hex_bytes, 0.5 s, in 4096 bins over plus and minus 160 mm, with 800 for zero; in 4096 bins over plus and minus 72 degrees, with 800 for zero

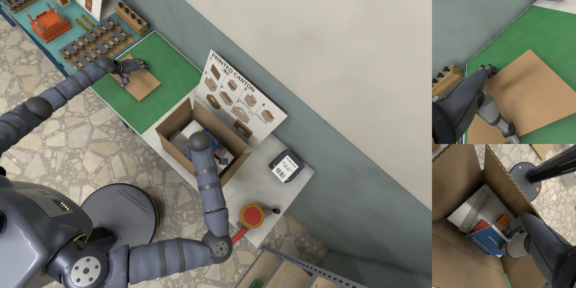R 62 919 264, 30 72 63, -46 69 -56, 2, tips 15 37 124, 22 55 126, 4 54 125, -13 52 122, -28 51 109. L -281 1116 667, 0 100 -2, -67 -1 -74, 96, tips 15 37 106, 21 -129 107, 4 -130 109, -13 -131 104, -31 -125 83. Base. Camera 1969, 12 95 28, 99 -13 0

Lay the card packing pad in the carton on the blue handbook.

83088E84D7297FE825EFB80769088F8208E98547FB8578217F98408127ED82B80C8008008008008008000007F380B7F580C82282480082982380087585D81385A864800800800
